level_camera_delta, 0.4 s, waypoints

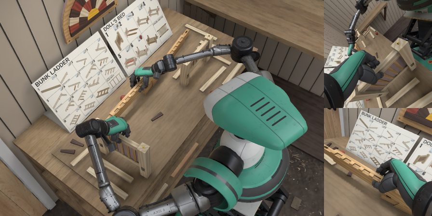R -125 1193 958, -30 92 -24, -89 -18 41, 18, tips 17 29 124, 21 64 126, 4 61 125, -12 58 121, -28 58 109. L -163 1095 625, 3 100 4, -72 4 -70, 12, tips 17 -33 124, 21 -61 126, 3 -57 125, -12 -54 122, -28 -54 109. Base. Camera 1320, 0 82 58, 100 0 0

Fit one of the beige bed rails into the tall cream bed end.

R520523476500499499485t502530488i499486496m500491496r500496498l500500500 L501499499500500500488t500467484i499515495m502510496r501506498l500500500 B500500500
